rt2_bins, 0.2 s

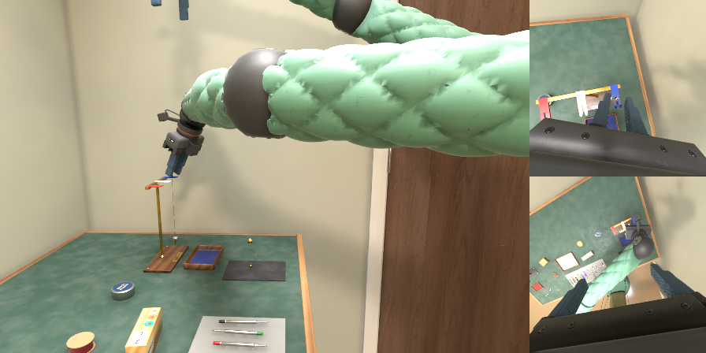R 906 -243 651, 0 0 -100, 0 -100 0, 110. L 991 -356 248, 46 -9 -88, -20 -98 0, 24. Camera 482 509 418, 26 -95 -19, -97 -26 -1

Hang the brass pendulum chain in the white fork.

0 128 128 128 128 128 128 0 122 127 138 128 130 124 199
